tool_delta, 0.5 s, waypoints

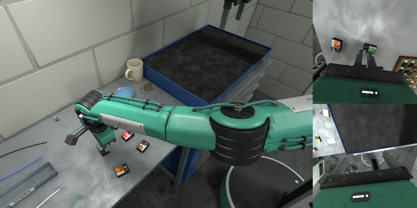R 298 303 745, 0 100 0, 70 0 72, 110. L -167 600 363, 0 100 0, -65 0 76, 16. Camera 1545, 2 72 69, 100 -3 0

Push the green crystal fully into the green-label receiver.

R500500500500500500500 L500500503500500500484
